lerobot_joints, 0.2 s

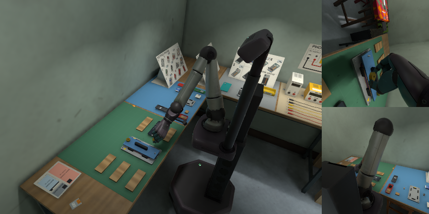R joints 33 26 65 139 -52 -12 -41, 353 244 79, 56 15 -82, -26 97 0, 11, tips 16 28 124, 15 64 125, 7 45 63, -10 43 56, -22 42 51. Torso joints 610. Base. Camera 15 1042 1012, 29 -73 -62, -91 -40 5
{"j1.pos": 33.3, "j2.pos": 26.1, "j3.pos": 65.1, "j4.pos": 139.0, "j5.pos": -52.1, "j6.pos": -12.3, "j7.pos": -41.2, "grip.pos": 11, "thumb_x.pos": 15.7, "thumb_y.pos": 28.5, "thumb_z.pos": 123.8, "index_x.pos": 15.2, "index_y.pos": 64.1, "index_z.pos": 125.0, "middle_x.pos": 6.9, "middle_y.pos": 44.9, "middle_z.pos": 62.7, "ring_x.pos": -10.2, "ring_y.pos": 42.6, "ring_z.pos": 56.0, "little_x.pos": -22.0, "little_y.pos": 42.0, "little_z.pos": 50.8, "t1.pos": 610.0, "forward.pos": 0.0, "left.pos": 0.0, "turn_left.pos": 0.0}

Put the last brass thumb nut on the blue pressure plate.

{"j1.pos": 14.0, "j2.pos": 26.2, "j3.pos": 55.6, "j4.pos": 136.9, "j5.pos": -44.6, "j6.pos": -14.7, "j7.pos": -46.2, "grip.pos": 0, "thumb_x.pos": 17.7, "thumb_y.pos": 44.1, "thumb_z.pos": 118.9, "index_x.pos": 17.4, "index_y.pos": 49.7, "index_z.pos": 120.5, "middle_x.pos": 6.9, "middle_y.pos": 44.9, "middle_z.pos": 62.7, "ring_x.pos": -10.6, "ring_y.pos": 42.1, "ring_z.pos": 56.0, "little_x.pos": -21.6, "little_y.pos": 42.0, "little_z.pos": 50.7, "t1.pos": 610.0, "forward.pos": -0.1, "left.pos": 0.1, "turn_left.pos": 0.0}
